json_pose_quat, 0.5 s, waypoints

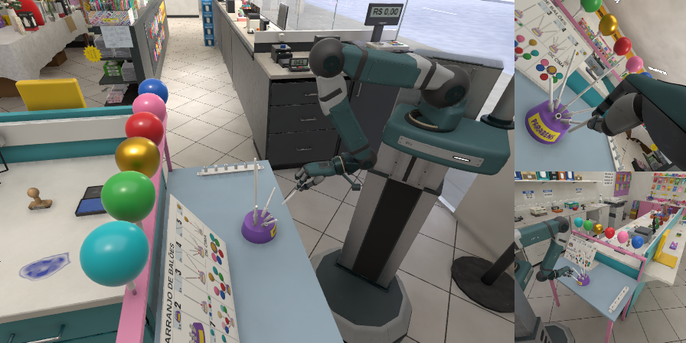R 269 -295 49, 24 -47 -85, 54 -66 52, 0, tips 15 34 125, 16 52 126, 6 44 69. Base. Camera 978 -18 673, -67 -43 -60, -55 83 3
{"arm": {"position": [0.269, -0.295, 0.049], "rotation": [0.271, 0.912, 0.306, 0.039], "gripper": 0.000, "thumb": [0.015, 0.034, 0.125], "index": [0.016, 0.052, 0.126], "middle": [0.006, 0.044, 0.069]}, "base": [0.000, 0.000, 0.000]}

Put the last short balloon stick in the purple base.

{"arm": {"position": [0.311, -0.301, 0.030], "rotation": [0.300, 0.889, 0.340, 0.057], "thumb": [0.015, 0.041, 0.123], "index": [0.016, 0.051, 0.125]}}
